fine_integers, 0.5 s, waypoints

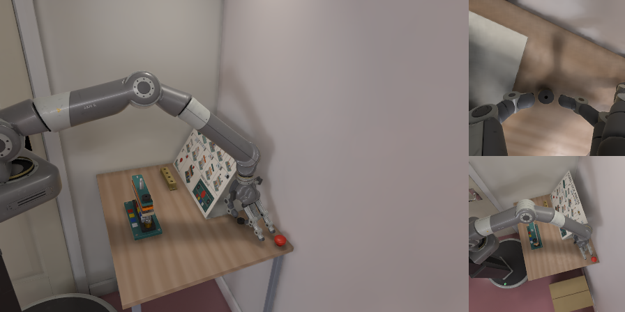R 591 -462 796, -1 -3 -100, -20 -98 3, 40, tips 0 -33 158, 30 124 157, 0 30 160, -30 124 157. Base. Camera -228 -884 1543, 77 45 -46, 54 -84 9
59138,-46168,79553,30991,-3094,-83,3990,0,-3277,15812,3034,12428,15735,0,3043,16039,-3034,12399,15748,0,0,0

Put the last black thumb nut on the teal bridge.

59237,-46131,78265,30983,-3096,-39,2522,0,-2501,15558,3034,11978,16084,0,1989,15641,-3034,11945,16151,-9,-1,-7
